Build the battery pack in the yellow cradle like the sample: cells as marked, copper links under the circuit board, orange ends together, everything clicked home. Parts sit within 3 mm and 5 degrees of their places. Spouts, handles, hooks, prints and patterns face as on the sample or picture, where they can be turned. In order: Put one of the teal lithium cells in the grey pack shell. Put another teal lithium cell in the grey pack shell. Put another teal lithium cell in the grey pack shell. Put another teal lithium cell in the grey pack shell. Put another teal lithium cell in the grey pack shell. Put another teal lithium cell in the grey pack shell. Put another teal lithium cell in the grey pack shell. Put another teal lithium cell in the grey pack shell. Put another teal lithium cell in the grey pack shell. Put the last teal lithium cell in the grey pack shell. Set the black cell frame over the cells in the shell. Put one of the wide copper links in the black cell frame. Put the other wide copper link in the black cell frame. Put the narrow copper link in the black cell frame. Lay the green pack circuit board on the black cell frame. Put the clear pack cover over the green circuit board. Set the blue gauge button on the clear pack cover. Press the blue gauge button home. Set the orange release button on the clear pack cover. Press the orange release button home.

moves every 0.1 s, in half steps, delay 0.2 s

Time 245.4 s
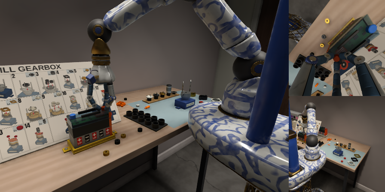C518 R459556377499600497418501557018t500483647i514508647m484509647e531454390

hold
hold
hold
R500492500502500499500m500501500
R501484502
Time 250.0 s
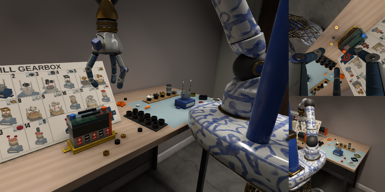C518 R468531369500600500418500557070t500457647i537522646m463521647e545444384

R500500500
hold
hold
hold
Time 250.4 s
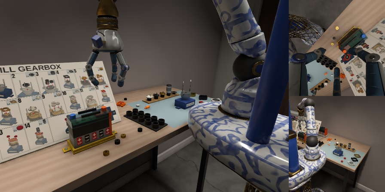C518 R468530368500600500418500557070t500457647i537522646m463521647e546443384

hold
hold
hold
hold
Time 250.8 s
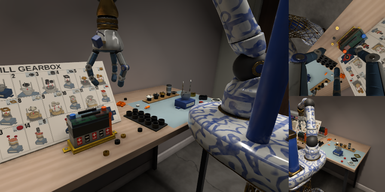C518 R468530368500600500418500557070t500457647i537522646m463521647e545443384

hold
hold
hold
hold
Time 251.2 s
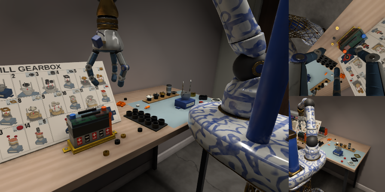C518 R468530368500600500418500557070t500457647i537522646m463521647e545443384

done
